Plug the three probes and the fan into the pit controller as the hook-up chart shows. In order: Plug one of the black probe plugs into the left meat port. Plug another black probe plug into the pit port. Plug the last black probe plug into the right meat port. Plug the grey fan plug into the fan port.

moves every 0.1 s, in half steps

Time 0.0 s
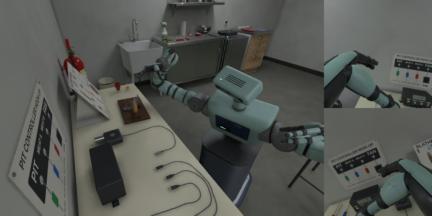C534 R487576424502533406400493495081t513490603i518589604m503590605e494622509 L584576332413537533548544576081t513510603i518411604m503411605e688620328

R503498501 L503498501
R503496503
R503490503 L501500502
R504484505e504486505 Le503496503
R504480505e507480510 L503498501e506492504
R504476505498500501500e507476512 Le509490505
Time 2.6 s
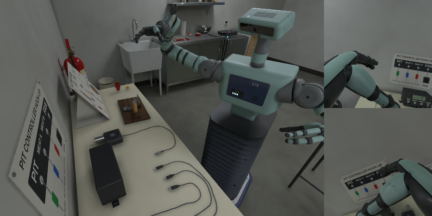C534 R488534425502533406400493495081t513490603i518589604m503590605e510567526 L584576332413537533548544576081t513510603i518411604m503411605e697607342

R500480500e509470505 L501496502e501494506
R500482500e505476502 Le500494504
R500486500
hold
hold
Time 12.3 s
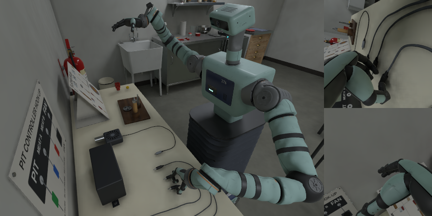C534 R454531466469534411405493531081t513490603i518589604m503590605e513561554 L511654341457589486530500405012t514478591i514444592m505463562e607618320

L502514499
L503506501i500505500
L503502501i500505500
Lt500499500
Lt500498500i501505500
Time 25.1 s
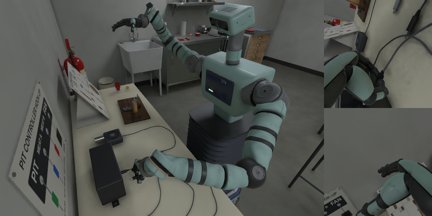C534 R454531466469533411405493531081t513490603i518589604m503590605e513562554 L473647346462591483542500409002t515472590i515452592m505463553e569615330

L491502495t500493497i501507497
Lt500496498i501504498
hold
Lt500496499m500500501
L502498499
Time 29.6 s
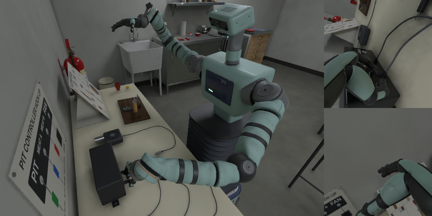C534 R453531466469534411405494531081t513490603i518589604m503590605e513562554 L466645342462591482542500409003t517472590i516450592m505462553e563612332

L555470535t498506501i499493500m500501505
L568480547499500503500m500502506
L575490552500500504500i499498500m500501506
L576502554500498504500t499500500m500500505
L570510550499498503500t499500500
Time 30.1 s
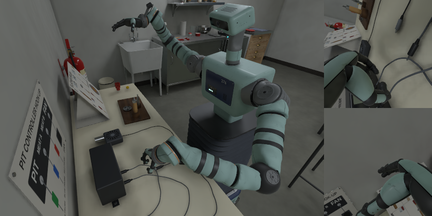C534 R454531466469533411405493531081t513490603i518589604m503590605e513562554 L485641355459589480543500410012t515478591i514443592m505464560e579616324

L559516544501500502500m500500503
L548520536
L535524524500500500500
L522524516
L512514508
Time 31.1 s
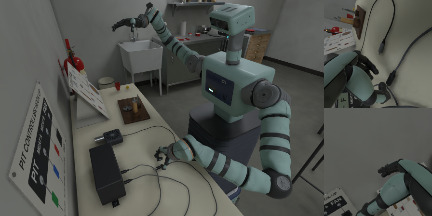C534 R454531466469533411405493531081t513490603i518589604m503590605e513561554 L496650363458589480544500410012t515478591i514443592m505464562e589622325

L503530501
L503526501t500497500i500503500
L502520499t500495500i501505500e503518512
L502514499i501505500
L503506501i501505500
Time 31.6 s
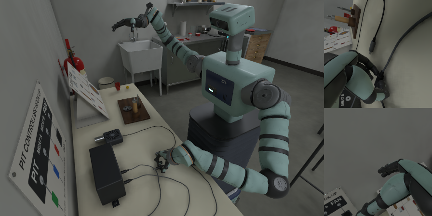C534 R454531466469533411405493531081t513490603i518589604m503590605e513562554 L496656364458589480544500410006t515474591i515447592m505464562e590626327

Li500505500
Lt500499500i500505500
Lt500498500i500505500
Lt500501500i500500501
Lt500499499i500502499m500500499
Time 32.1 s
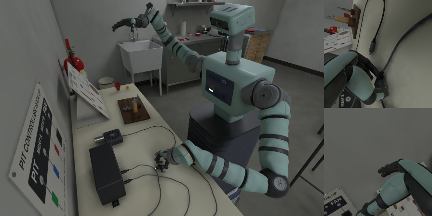C534 R454531466469533411405493531081t513490603i518589604m503590605e513561554 L496656364458589480544500410003t514473591i515451592m505464562e590626327

Lt501496497i501504497m500500497
Lt501493497i501507497
Lt501494497m500500497
Lt501494498m500500497
Li501507498
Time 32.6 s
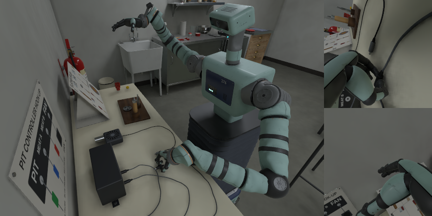C534 R454531466469533411405493531081t513490603i518589604m503590605e513561554 L496656364458589480544500410002t514472590i515452591m506464558e590626327

L509498500t501493497m500500497
L515498504i501507497
L518498505
L520496506m500500498
L518492507
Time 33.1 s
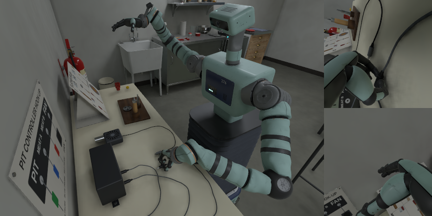C534 R454531466469534411405493531081t513490603i518589604m503590605e513562554 L500656365458589480544500410002t515472590i515452591m506463555e593626327

L513484505t501495498i501505498m500500498
L503472503t501497499i501503499m500499498
L493462503m500499499
L474458505t500497499m500499500
L454458505m500500501
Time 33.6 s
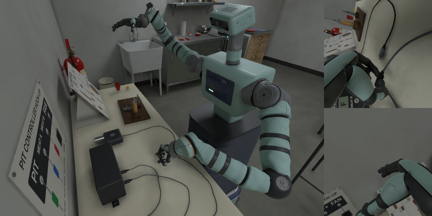C534 R454531466469533411405493531081t513490603i518589604m503590605e513561554 L498649366458589480544500410003t515473590i516452592m506463553e589622325

L435468506501500497500
L421478508503502497500i500504498
L415488506503502497500t500496499
L419496505501502497500t501495498i501505497m500500499
L428502501t501494498i501506497
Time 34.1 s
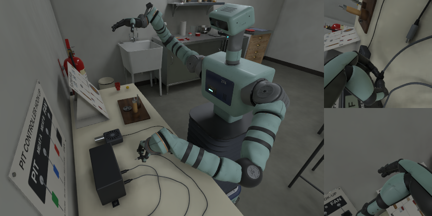C534 R453531466469534411405494531081t513490603i518589604m503590605e513561554 L474644368462591482542500409002t515472590i516452591m506463554e569617331

L438504499500500500500t501493497
L450506496t501492497i501507496
L458508494
L469508494i502508496
L480506494
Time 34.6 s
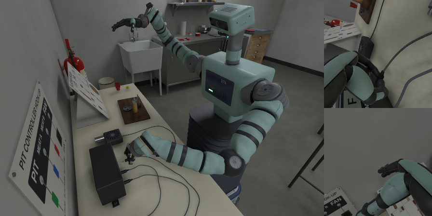C534 R453531466469533411405493531081t513490603i518589604m503590605e513562554 L462647367462591482542500409002t515472590i516453592m506463553e557615339

hold
L501498497t501495498i500506497m500499499
Lt500497499i499504498m500499500
Lm500500501
hold
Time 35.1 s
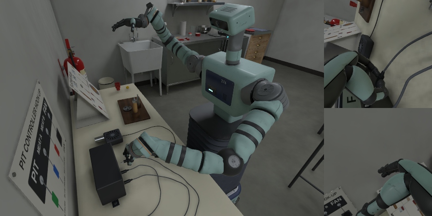C534 R454531466469533411405493531081t513490603i518589604m503590605e513562554 L461647366462591482542500409003t515473591i515453592m506462553e557615340

L498496496t501496498
L495496493
L492496492
L492496492
L496496495
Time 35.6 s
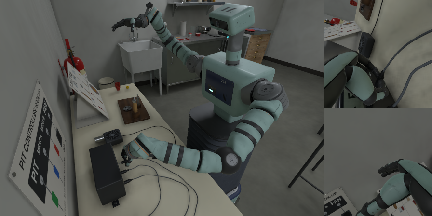C534 R453531466469533411405494531081t513490603i518589604m503590605e513562554 L459647365462591482542500409003t515473591i515453592m506463554e555614341

L496496495
L496496495
L496496495
L497496497
L498496496
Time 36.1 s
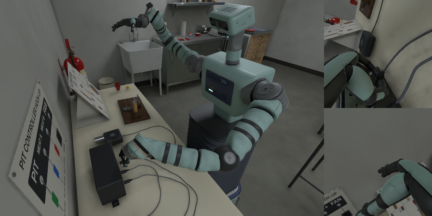C534 R454531466469533411405493531081t513490603i518589604m503590605e513562554 L457647364462591482542500409003t515473591i515453592m506463554e553613342

Lm500500501
L501498497t500495498i501505497
Lt500494498m500500499
Lt500493497i501506496
Lt500492497i501508496
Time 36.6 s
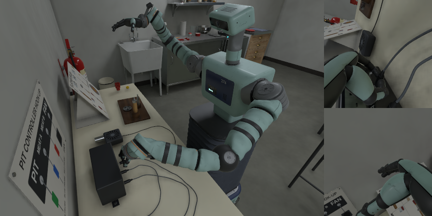C534 R454531466469533411405493531081t513490603i518589604m503590605e513561554 L457647364462591482542500409002t515472590i515452592m506463553e553613342

L501498497t501486493i503513492m500500501
L498498496t502480488i504518486m500500501
L498498495t502479488i504519486m499500500
L497498493i505519485m500500499
L497498493
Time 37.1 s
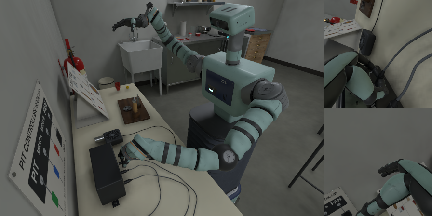C534 R454531466469533411405493531081t513490603i518589604m503590605e513561554 L456647363462591482542500409002t515472591i516452592m505463553e553613343

L498498495t502480487i504520485
L497496493
hold
L497498493
L494498492
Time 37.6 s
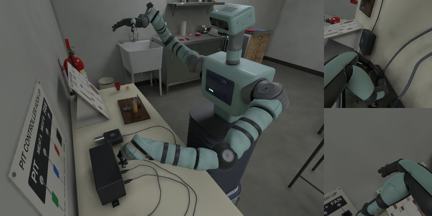C534 R454531467469533411405493531081t513490603i518589604m503590605e513561554 L455647363462591482542500409001t516471590i516452592m506463553e552612343

L493498490
L493498490
L494498492
L492496492
L492496492
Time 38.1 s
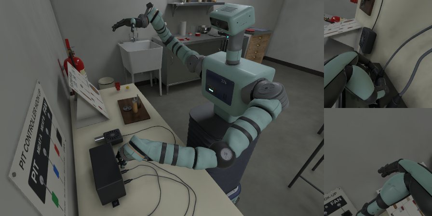C534 R454531466469533411405493531081t513490603i518589604m503590605e513561554 L454647363462591482542500409001t517471590i516452592m506463553e551611344

L495496493
L497496493
hold
Lt499481489i504520484
hold
Lt500483490i504519486
L499496494t499492496i501510494
L502496495t500501500i500501500
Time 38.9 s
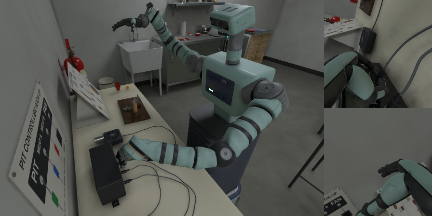C534 R454531467469533411405493531081t513490603i518589604m503590605e513561554 L454647363462591482542500409001t517471590i516452592m506463553e550611344

L503496497i500499500
L505496496t500502500i500498500
L513490501t500502500i501498500
L524478509t500504500i501497499
L538470518t499506501i500493499m500501504
